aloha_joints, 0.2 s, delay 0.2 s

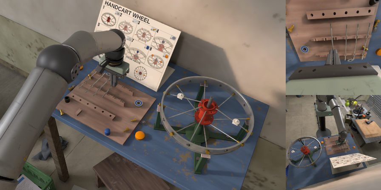R joints -8 65 1 56 0 59 7, 725 98 61, 1 1 -100, -2 100 1, 1. Torso joints 550. Camera 37 -334 916, 61 26 -75, 48 -87 9
[-0.135, 1.138, 0.012, 0.971, -0.005, 1.022, 0.127, 0.01, 0.550]

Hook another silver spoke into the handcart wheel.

[0.033, 0.945, 0.080, 1.194, -0.004, 0.937, -0.137, 0.00, 0.550]
